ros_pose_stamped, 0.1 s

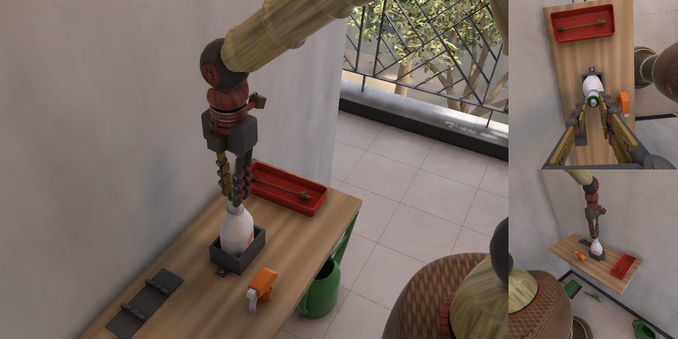R 511 -193 1053, 0 -1 -100, -91 41 -1, 24. Base. Camera 316 489 1715, 17 -74 -65, -98 -20 -2
pose: {position: {x: 0.5111, y: -0.1926, z: 1.0533}, orientation: {x: 0.541, y: -0.841, z: 0.004, w: 0.001}}
gripper: {position: 0.0237}
base: {forward: 0.0000, left: 0.0000, turn_left: 0.000}

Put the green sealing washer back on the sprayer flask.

pose: {position: {x: 0.5103, y: -0.1923, z: 1.0527}, orientation: {x: 0.541, y: -0.841, z: 0.004, w: 0.001}}
gripper: {position: 0.0348}
base: {forward: -0.0001, left: -0.0001, turn_left: 0.000}
